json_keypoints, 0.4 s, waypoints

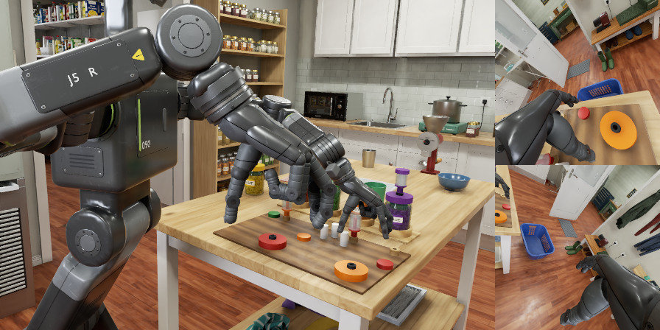R 416 -364 316, 0 0 -100, 97 26 0, 91, tips 15 -6 124, 24 100 125, 6 100 125, -10 41 66, -21 39 60. L 552 181 107, 1 0 -100, -100 -2 -1, 96, tips 15 8 124, 24 -102 125, 6 -103 126, -10 -40 66, -21 -39 60. Base. Camera 497 -830 480, -24 95 -21, 97 25 3
{"right": {"points": [416.6, -364.6, 435.7, 362.9, -378.6, 315.8, 469.8, -350.2, 315.6], "thumb": [14.8, -5.8, 124.3], "index": [23.8, 99.7, 125.1], "middle": [5.9, 99.8, 125.0], "ring": [-10.0, 40.7, 66.0], "little": [-21.1, 39.2, 59.9]}, "left": {"points": [550.9, 180.9, 227.1, 493.7, 179.7, 106.8, 609.4, 182.6, 107.4], "thumb": [14.7, 8.3, 123.9], "index": [23.7, -102.3, 125.4], "middle": [6.4, -102.6, 125.6], "ring": [-9.6, -40.3, 66.4], "little": [-21.2, -39.1, 59.5]}, "base": [0.0, 0.0, 0.000]}

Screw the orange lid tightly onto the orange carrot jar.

{"right": {"points": [416.6, -364.9, 435.0, 362.7, -378.9, 315.1, 470.1, -350.5, 315.0], "thumb": [14.8, -6.1, 124.6], "middle": [6.3, 100.3, 125.0], "ring": [-10.1, 40.7, 65.7], "little": [-20.9, 39.2, 60.0]}, "left": {"points": [530.4, 131.1, 188.4, 473.0, 131.1, 68.2, 588.6, 132.3, 68.6], "thumb": [14.8, 9.0, 123.7], "index": [23.6, -101.8, 125.4], "ring": [-9.6, -40.4, 66.5], "little": [-20.5, -39.2, 59.5]}, "base": [0.0, -0.1, 0.000]}
